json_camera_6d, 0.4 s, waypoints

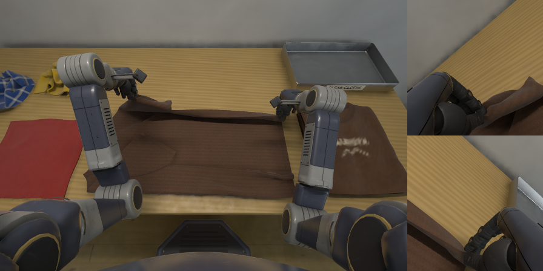R 275 -79 715, 0 50 87, 0 -87 50, 0, tips 15 37 125, 22 51 126, 8 50 125, -12 47 122, -28 48 109. L -230 -127 643, 0 49 87, -1 87 -49, 0, tips 15 -44 124, 22 -52 126, 6 -44 124, -13 -47 122, -27 -49 109. Base. Head 0 60. Camera 1449, 0 -50 -87
{"right": {"position": [0.275, -0.079, 0.715], "rotation": [-1.000, -0.002, 0.000, 0.001, -0.869, 0.495], "gripper": 0.000, "thumb": [0.015, 0.037, 0.125], "index": [0.022, 0.051, 0.126], "middle": [0.008, 0.050, 0.125], "ring": [-0.012, 0.047, 0.122], "little": [-0.028, 0.048, 0.109]}, "left": {"position": [-0.230, -0.127, 0.643], "rotation": [1.000, 0.006, -0.002, -0.006, 0.870, -0.492], "gripper": 0.000, "thumb": [0.015, -0.044, 0.124], "index": [0.022, -0.052, 0.126], "middle": [0.006, -0.044, 0.124], "ring": [-0.013, -0.047, 0.122], "little": [-0.027, -0.049, 0.109]}, "base": [0.000, 0.000, 0.000], "head": [0.000, 1.050]}

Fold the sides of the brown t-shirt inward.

{"right": {"position": [0.275, -0.060, 0.709], "rotation": [-1.000, -0.001, -0.001, 0.000, -0.867, 0.498], "gripper": 0.000, "thumb": [0.021, 0.078, 0.102], "index": [0.018, 0.028, 0.114], "middle": [0.005, 0.039, 0.119], "ring": [-0.012, 0.047, 0.122], "little": [-0.028, 0.048, 0.109]}, "left": {"position": [-0.230, -0.074, 0.629], "rotation": [1.000, 0.007, -0.003, -0.007, 0.868, -0.497], "gripper": 0.000, "thumb": [0.021, -0.081, 0.102], "index": [0.019, -0.030, 0.115], "middle": [0.005, -0.036, 0.119], "ring": [-0.013, -0.048, 0.122], "little": [-0.027, -0.049, 0.109]}, "base": [0.000, 0.000, 0.000], "head": [-0.001, 1.051]}
